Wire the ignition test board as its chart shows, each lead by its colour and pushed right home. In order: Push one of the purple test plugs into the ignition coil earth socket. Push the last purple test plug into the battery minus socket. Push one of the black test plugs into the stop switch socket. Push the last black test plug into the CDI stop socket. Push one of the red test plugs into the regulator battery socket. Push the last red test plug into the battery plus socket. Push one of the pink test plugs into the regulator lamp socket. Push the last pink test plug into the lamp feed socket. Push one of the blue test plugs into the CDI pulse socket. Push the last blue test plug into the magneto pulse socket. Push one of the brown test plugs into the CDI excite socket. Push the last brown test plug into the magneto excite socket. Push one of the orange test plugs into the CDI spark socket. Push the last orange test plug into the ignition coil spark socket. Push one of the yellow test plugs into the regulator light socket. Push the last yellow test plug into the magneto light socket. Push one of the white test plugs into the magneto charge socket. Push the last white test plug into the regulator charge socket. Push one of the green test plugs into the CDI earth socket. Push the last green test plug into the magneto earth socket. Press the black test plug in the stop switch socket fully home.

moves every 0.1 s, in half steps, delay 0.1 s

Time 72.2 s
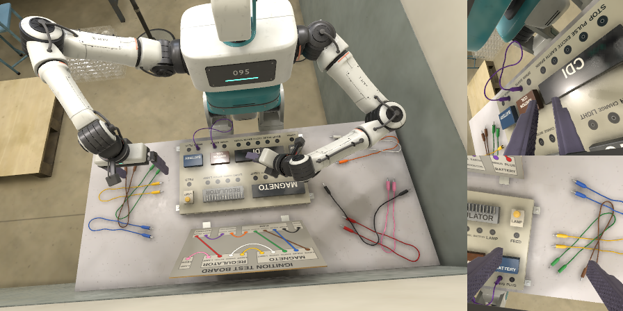C568 R412691314500600500400500494128e371611376 L498724337447573543570566474022e597677347

L578506472471558526500
L580508473472558529500
L580512473473558531500
L580516473473558531500
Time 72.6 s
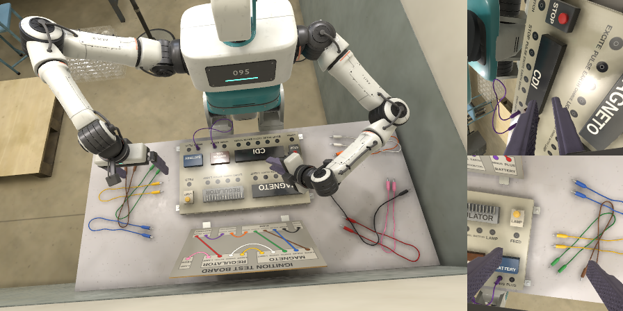C568 R412691314500600500400500494128e371611376 L515725330452573549536567435022e600679351

L581516471473558531500
L581518471473558531500
L580520473475558534500e495498494
L580520473477558535500e493490489
